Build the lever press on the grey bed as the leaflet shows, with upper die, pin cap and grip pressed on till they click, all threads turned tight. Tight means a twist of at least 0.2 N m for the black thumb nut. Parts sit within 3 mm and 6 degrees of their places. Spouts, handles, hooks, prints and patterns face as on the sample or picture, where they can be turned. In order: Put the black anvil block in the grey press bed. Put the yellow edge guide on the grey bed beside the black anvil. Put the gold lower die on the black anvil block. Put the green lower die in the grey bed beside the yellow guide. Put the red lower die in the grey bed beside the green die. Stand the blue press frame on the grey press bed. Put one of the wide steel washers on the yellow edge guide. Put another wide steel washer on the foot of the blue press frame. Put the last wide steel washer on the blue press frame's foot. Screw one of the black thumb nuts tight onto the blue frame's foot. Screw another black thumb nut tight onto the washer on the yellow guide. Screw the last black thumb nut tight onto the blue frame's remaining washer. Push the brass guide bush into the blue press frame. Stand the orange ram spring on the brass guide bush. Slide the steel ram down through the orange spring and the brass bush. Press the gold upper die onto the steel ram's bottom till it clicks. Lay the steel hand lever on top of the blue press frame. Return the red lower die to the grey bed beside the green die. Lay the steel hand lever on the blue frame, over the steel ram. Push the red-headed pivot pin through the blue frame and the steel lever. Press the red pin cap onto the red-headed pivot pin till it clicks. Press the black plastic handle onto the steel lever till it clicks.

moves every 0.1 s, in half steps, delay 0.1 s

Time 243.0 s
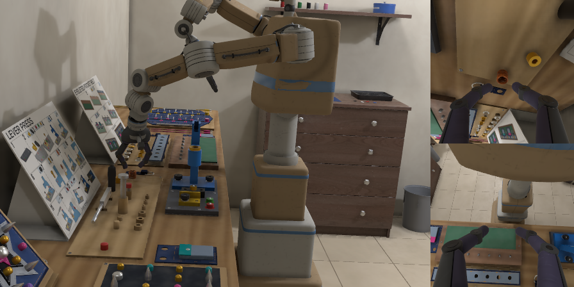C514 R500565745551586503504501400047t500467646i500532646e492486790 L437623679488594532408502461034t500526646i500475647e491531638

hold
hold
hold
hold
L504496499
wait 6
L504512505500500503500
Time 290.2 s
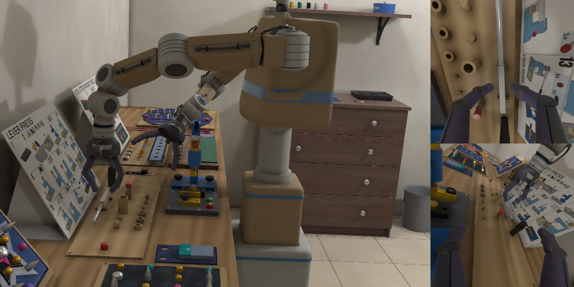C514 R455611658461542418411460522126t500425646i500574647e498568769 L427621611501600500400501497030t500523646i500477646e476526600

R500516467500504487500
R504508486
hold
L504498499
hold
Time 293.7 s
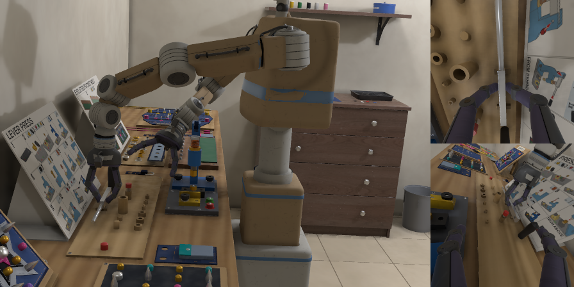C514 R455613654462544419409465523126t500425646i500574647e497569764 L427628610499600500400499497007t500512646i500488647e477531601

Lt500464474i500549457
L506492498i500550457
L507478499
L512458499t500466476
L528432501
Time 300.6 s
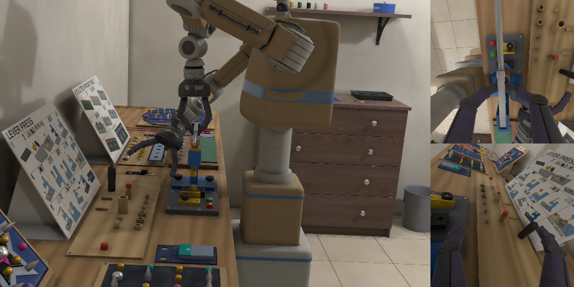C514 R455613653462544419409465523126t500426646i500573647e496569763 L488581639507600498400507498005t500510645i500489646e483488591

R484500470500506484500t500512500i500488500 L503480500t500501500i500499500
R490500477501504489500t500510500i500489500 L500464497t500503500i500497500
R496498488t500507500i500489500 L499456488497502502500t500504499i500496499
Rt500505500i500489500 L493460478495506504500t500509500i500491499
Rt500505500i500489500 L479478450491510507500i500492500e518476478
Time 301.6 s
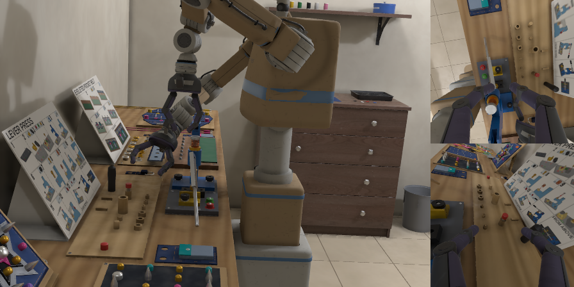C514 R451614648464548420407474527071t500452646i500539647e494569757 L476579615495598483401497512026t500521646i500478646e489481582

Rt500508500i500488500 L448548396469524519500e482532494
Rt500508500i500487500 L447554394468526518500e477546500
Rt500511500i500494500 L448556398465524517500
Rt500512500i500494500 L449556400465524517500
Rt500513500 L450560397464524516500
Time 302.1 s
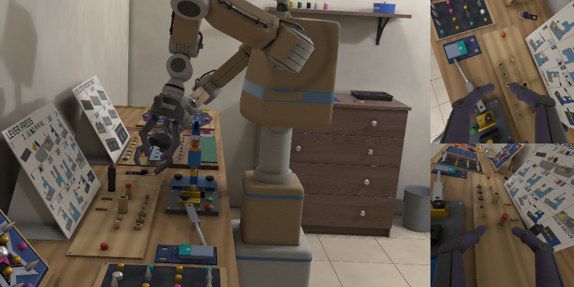C514 R452614648464548420407474527042t500466647i500524647e494569757 L462592588476589460407490534027t500522646i500478646e484493581

Rt500504499i500492498 L454560399466522514500
Rt500515495i500476491 L454564399466522514500
Rt500505498i500494498 L455568401464520513500e488604479
Rt500513497i500487495 L457572404467518510500e500610462
Rt500497502i500514504 L463574407470516511500e512608463
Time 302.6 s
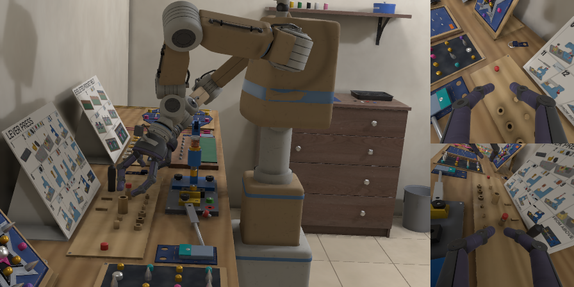C514 R452614648464548420407474527011t500481644i500509643e494569757 L449609561459571442415494553027t500522646i500478646e481515576

L471568421476512509500e518594465
Ri500513504 L481558444482510506500e520578474
Rt500497501 L490544467488506504500e516558482
L496526488494504505500e509536493
L500514497e506520495
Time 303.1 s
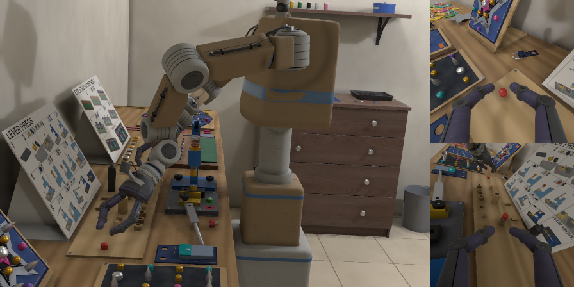C514 R452614648464548420407474527026t500478646i500521646e494569757 L442623545451558435420501560027t500522646i500478646e485532570

Le507512492
hold
L502498503
hold
hold
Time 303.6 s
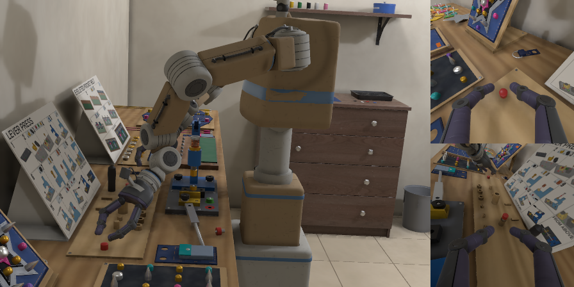C514 R452614648464548420407474527026t500478646i500521646e494569757 L442625545450557435421500561027t500522646i500478646e486534569

hold
hold
hold
L502494503
hold
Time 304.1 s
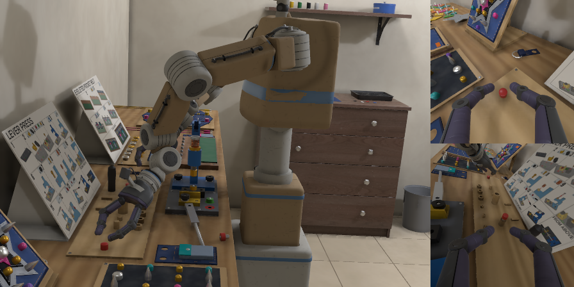C514 R452614648464548420407474527026t500478646i500521646e494569757 L442625545450558435421500561027t500522646i500478646e486534569

hold
hold
hold
hold
hold
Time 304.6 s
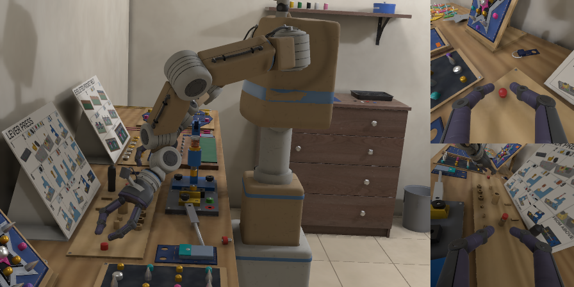C514 R452614648464548420407474527026t500478646i500521646e494569757 L442625545450558435421500561027t500522646i500478646e486534569

hold
hold
hold
hold
R497506487498500501500 L518494506508492501500t500502500i500499500e509500485
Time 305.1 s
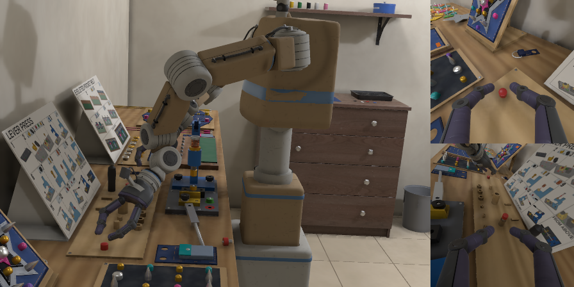C514 R452614648464548420407474527026t500478646i500521646e494569757 L442625545450558435421500561027t500522646i500478646e486534569

R494514467495500504500 L534492511518482504500e520500464
R490514439494506499500 L553490512531468504500e530496448
R488508423494510489500 L563488512541454506500i500499500
R480494426497512477500 L567486514546442507500
R475482446502512468500 L565486515547436504500
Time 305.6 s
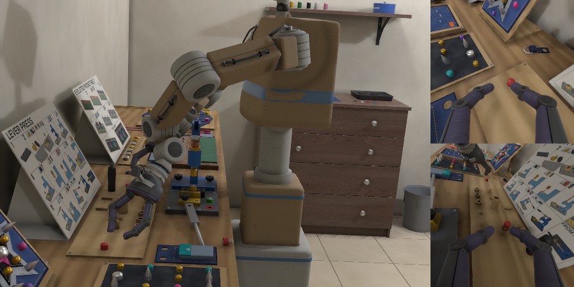C514 R449617634462546420407479531026t500478646i500521646e494571741 L454624548464571440408484536030t500523646i500477646e493532557

R470480478505512468500 L561488516542434502500e519472470
R472486499505508473500 L560488514538432500500e516468475
R480500510504506482500 L558488515534428498500e514470479
R490508510501504489500 L560488514532426495500e512468483
R498506507 L560488514529424492500e510474487
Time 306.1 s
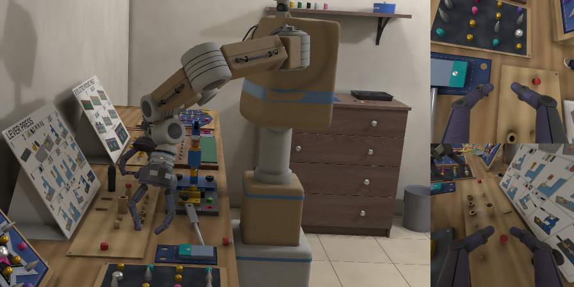C514 R442615630468556424407498538026t500478646i500521646e490566734 L467622551491588453404479480030t500523646i500477647e497526551

R499502506 L561488513524424489500e513486487
R500498503500500500500e493492495 L564488513519424485500e510486490
L565490515513426484500e513490490
L562492515510436484500e510496490
L557490514506446485500e509494493
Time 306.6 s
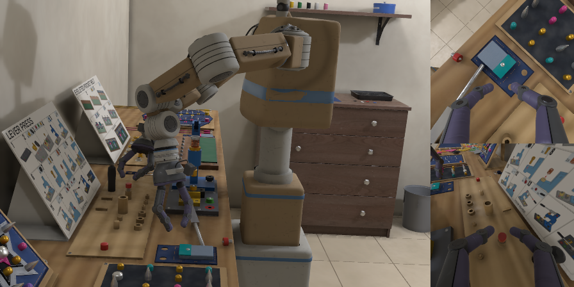C514 R441617631468557424408500539026t500478646i500521646e489565733 L485620555525594479442497419030t500523646i500477647e502521546

L544492511503464488500e503496498
L531492506501478492500e503500498
R504498502 L517496505502490496500
L508498504502496499500
hold
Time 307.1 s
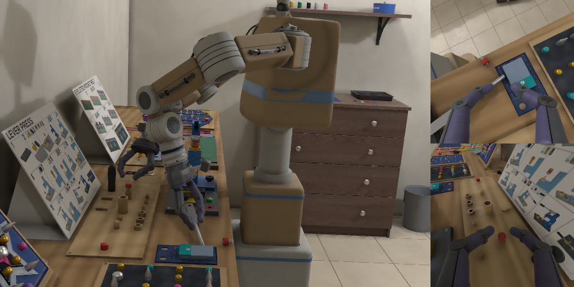C514 R442617631469557424408500539026t500478646i500521646e490565733 L494619557536592489463503407030t500523646i500477647e503520545

hold
hold
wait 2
R502514503
R502530503
R502532503
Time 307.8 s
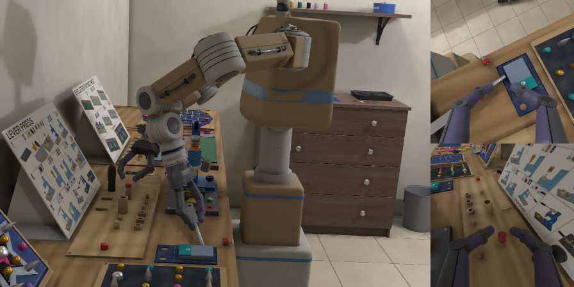C514 R442620631469557424408500538026t500478646i500521646e490566732 L494620557536592489463503407030t500523646i500477647e503521545

R501522504
R502512503
hold
hold
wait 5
Rt500504500i500496500 L514498504500492497500
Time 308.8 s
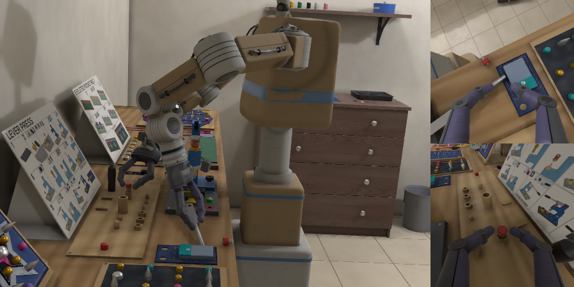C514 R442624631469557424408500539026t500478646i500521646e492567731 L494620557536592489463503407030t500523646i500477647e503521545

L528500506499482493500
Rt500504500i500495500 L542500508499466488500
R501496502t500504500i500495500 L551500510498454481500
Rt500504500i500495500 L554502511497450477500
Rt500504500i500495500 L554506511496448475500
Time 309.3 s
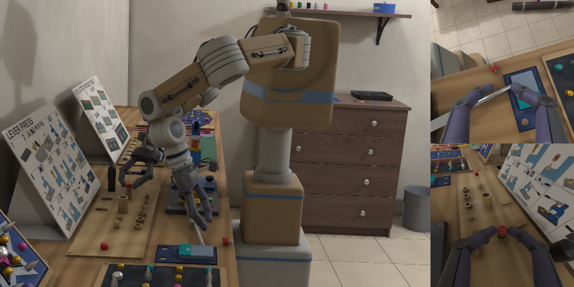C514 R441624631468557424408500539016t500483646i500516647e492567731 L503620559547588499488505401030t500523646i500477647e506524543

R502496503t500503499i500494498 L543514509494456477500
R502494503t500511495i500482492 L531522506495464481500
R502480503t500519491i500472485 L517522505496478488500
R502462503t500520490i500470483 L510516503497486492500
R504450502501498502500t500520490 L505508503
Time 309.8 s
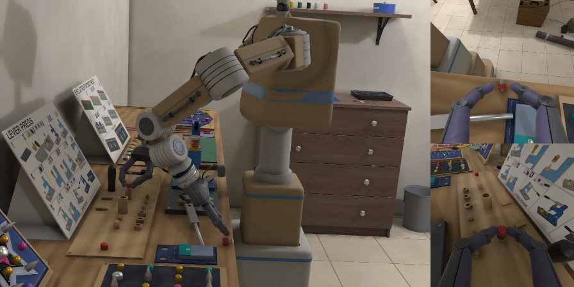C514 R441621631468557424408500539012t500485645i500514646e491567732 L510625560559580512520500402030t500523646i500477647e504530545

R504446499501496504500i500470484 L502502503499498498500
R510432484502488516500e477474503
R521420471504480528500e474468500 L501498502500500500500
R536404474505470542500e473466511
R547396491506464553500e474466531
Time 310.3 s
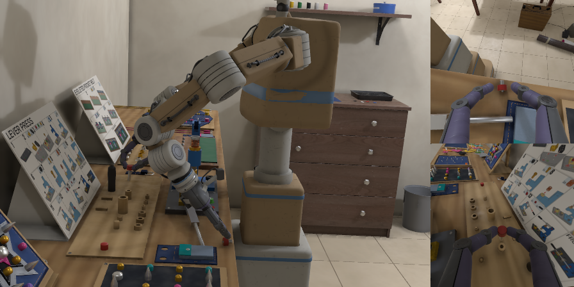C514 R444605627468554422405486529011t500486645i500514646e486561735 L511626560560579513522500402030t500523646i500477647e504531546

R553398519509460559500e472464552
R555402541508458562500e475460568 Le494496505
R553408560506460566500e482460583
R550412570504462566500
R546416581504464563500
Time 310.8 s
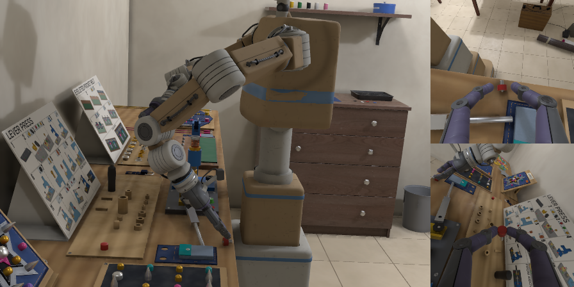C514 R457580635469543415423437496011t500486645i500514646e481551754 L511626560560579513522500402030t500523646i500477647e503530546

R541418587503466562500
R533428581502474552500
R526440569501482540500
R517456545501488524500
R511472524500492513500
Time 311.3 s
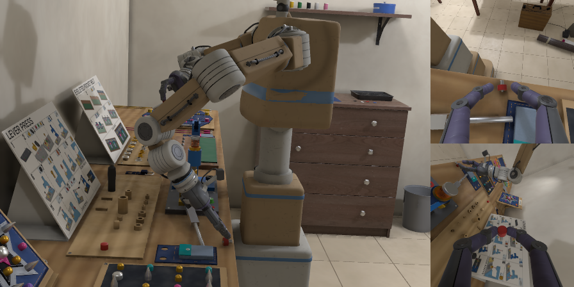C514 R466562654473532409461410480011t500486645i500514646e484543774 L511626560560579513522500402030t500523646i500477647e503530546

R504484512499496506500
hold
R502496503
hold
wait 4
L505514503500498500500
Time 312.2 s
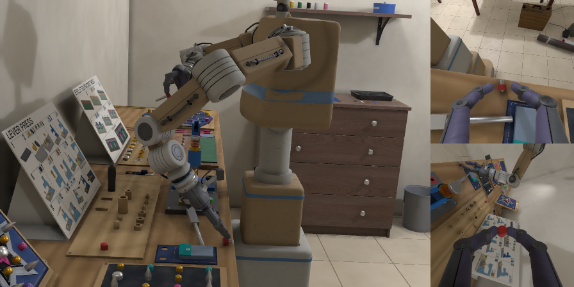C514 R466560655474531409464409479011t500486645i500514646e484542776 L511626560560579513522500402030t500523646i500477647e503530546

L508530504
L507532502500498500500
L502522503
L501512502
hold
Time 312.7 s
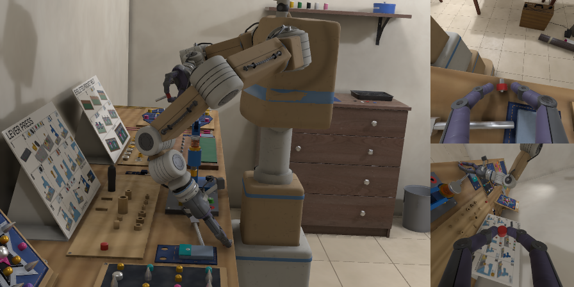C514 R466560655474531409464409479011t500486645i500514646e484542776 L511632561560578514523500403030t500523646i500477647e502534548

hold
hold
Lt500489500i500512500
Lt500498500i500504499
Lt500493498i500512496
L504498502t500487495i500519492
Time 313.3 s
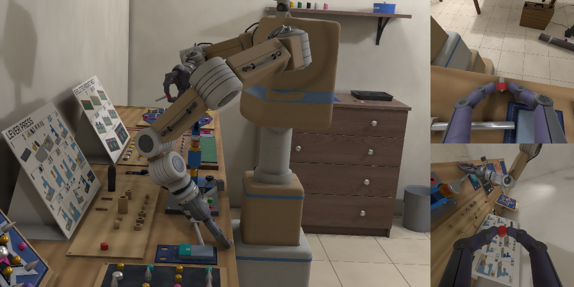C514 R466560655474531409464409479011t500486645i500514646e484542776 L511633560560579514523500403020t500519646i500482646e502535548

L504488502t500488496i500516494
L502470503t500489496
L498458507501500504500i500516494
L490454513506504508500t500489496
L469454532512508516500
